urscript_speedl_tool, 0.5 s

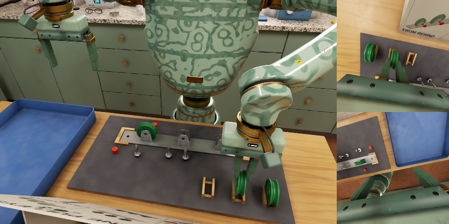R -256 284 568, 0 100 0, -98 0 19, 110. L 153 434 323, -1 100 -5, -97 0 22, 15. Base. Camera 522, -1 62 78, 100 2 0

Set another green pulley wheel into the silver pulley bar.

speedl(in_tool([0.000, 0.000, 0.000, 0.00, 0.00, 0.00]), a=5) # right
rq_move(0) # right
speedl(in_tool([-0.031, 0.041, -0.061, 0.00, -0.02, 0.65]), a=5) # left
rq_move(254) # left
set_base([0.000, 0.000, 0.000])
